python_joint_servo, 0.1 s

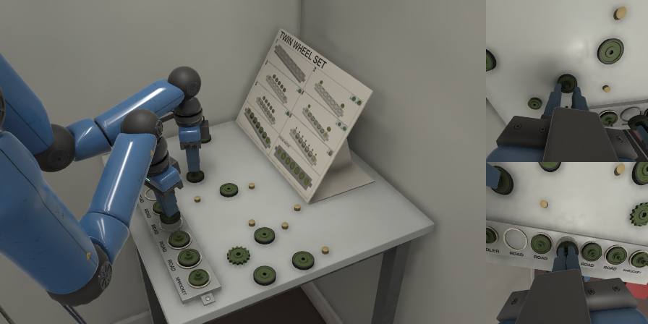R joints -50 12 95 -5 -100 34, 383 117 862, 13 3 -99, 26 -97 0, 6. L joints 6 12 92 0 -104 -31, 508 260 846, 0 0 -100, -43 -90 0, 24. Torso joints 711. Base. Camera 131 -711 1596, 38 71 -59, 87 -49 -4
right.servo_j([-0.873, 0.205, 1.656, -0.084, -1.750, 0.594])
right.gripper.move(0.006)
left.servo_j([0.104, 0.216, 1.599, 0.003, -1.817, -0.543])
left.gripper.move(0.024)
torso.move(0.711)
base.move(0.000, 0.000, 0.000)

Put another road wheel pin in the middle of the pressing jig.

right.servo_j([-0.874, 0.204, 1.638, -0.082, -1.730, 0.597])
right.gripper.move(0.000)
left.servo_j([0.103, 0.214, 1.600, 0.003, -1.816, -0.542])
